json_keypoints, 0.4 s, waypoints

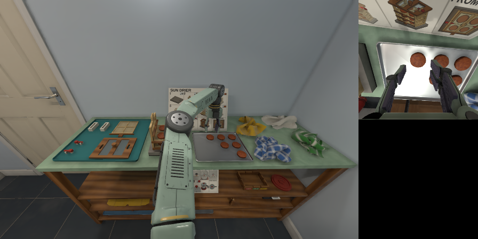R 840 -219 74, -12 -1 -99, 8 -100 0, 57. Base. Camera 245 -2 542, 84 -2 -55, -2 -100 0
{"arm": {"points": [855.1, -218.0, 193.2, 837.3, -181.0, 74.1, 843.2, -257.8, 74.2]}, "base": [0.0, 0.0, 0.000]}

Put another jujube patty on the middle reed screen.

{"arm": {"points": [856.0, -216.8, 147.7, 838.3, -179.7, 28.5, 844.2, -256.6, 28.7]}, "base": [-0.1, 0.0, 0.000]}
